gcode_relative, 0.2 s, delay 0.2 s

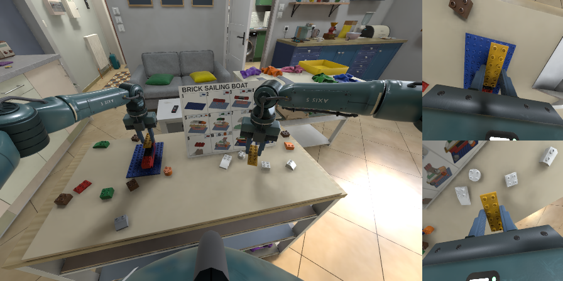R 499 -149 131, 1 1 -100, -24 -97 -1, 30. L 615 272 85, -1 0 -100, 16 -99 0, 30. Base. Head 0 40. Camera 114 0 503, 76 0 -64, 0 -100 0

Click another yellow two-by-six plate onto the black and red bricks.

T1 G91 G1 X0.0 Y0.0 Z0.0 A0.0 B0.0 C0.0 S0.1
T2 G91 G1 X0.1 Y0.4 Z-0.2 A0.0 B0.0 C0.0 S0.0
